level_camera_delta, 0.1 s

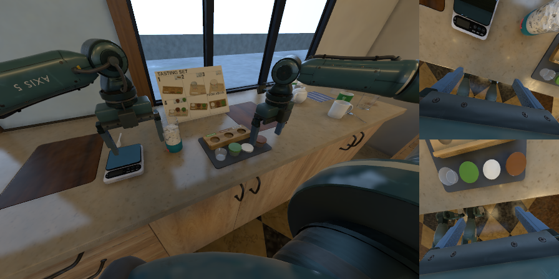R 195 289 388, 0 100 0, 88 0 48, 110. L -198 252 304, 0 100 0, 87 0 49, 110. Base. Camera 447, 0 62 79, 100 0 0

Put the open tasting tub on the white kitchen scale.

R500500500 L500500500 B520529487
